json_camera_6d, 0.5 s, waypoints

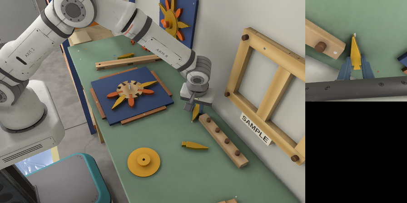R 169 27 856, 14 54 83, -92 -23 30, 21. Camera 639, 0 -71 -70
{"arm": {"position": [0.169, 0.027, 0.856], "rotation": [-0.355, 0.811, -0.465, -0.924, -0.231, 0.304], "gripper": 0.021}}

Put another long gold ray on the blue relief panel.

{"arm": {"position": [0.154, -0.002, 0.830], "rotation": [-0.295, 0.826, -0.481, -0.947, -0.189, 0.259], "gripper": 0.000}}
